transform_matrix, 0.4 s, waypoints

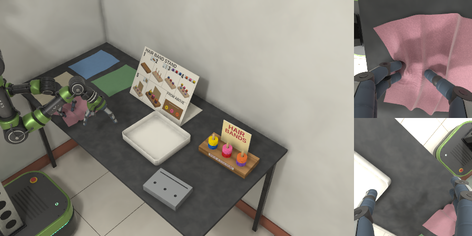R 420 -382 943, 0 0 -100, -71 71 0, 126, tips 0 -75 146, 12 75 147, -12 74 147. L 423 -50 797, -2 -1 -100, 100 0 -2, 40, tips 0 29 145, 12 -28 147, -12 -28 147. Base. Camera -278 -1570 2214, 53 50 -69, 69 -73 0
right matrix: -0.705 -0.709 0.001 0.420 -0.709 0.705 -0.003 -0.382 0.001 -0.003 -1.000 0.943; gripper: 0.126; thumb: 0.000 -0.075 0.146; index: 0.012 0.075 0.147; middle: -0.012 0.074 0.147
left matrix: -0.001 1.000 -0.015 0.423 1.000 0.001 -0.006 -0.050 -0.006 -0.015 -1.000 0.797; gripper: 0.040; thumb: 0.000 0.029 0.145; index: 0.012 -0.028 0.147; middle: -0.012 -0.028 0.147
base: 0.000 0.000 0.000

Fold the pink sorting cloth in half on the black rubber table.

right matrix: -0.705 -0.709 0.002 0.421 -0.709 0.705 -0.003 -0.382 0.001 -0.003 -1.000 0.943; index: 0.012 0.074 0.147
left matrix: -0.001 1.000 -0.019 0.422 1.000 0.001 -0.004 -0.050 -0.004 -0.019 -1.000 0.793; gripper: 0.000; thumb: 0.000 0.008 0.140; index: 0.012 -0.010 0.143; middle: -0.012 -0.009 0.143
